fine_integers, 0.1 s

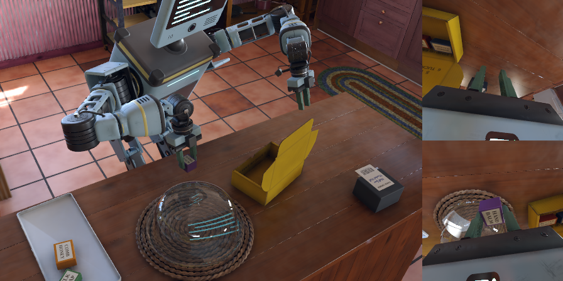R 421 -235 125, 20 -1 -98, 10 100 1, 41. L 558 256 193, 34 0 -94, 2 100 1, 30. Base. Camera 1181 -1027 1104, -50 60 -63, 74 67 5
42106,-23512,12481,1427,29329,-61,4150,55832,25564,19257,273,27902,77,2997,0,0,0

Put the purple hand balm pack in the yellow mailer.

44839,-18839,12479,290,29303,217,4025,55835,25588,19263,276,27902,63,2997,-13,8,1
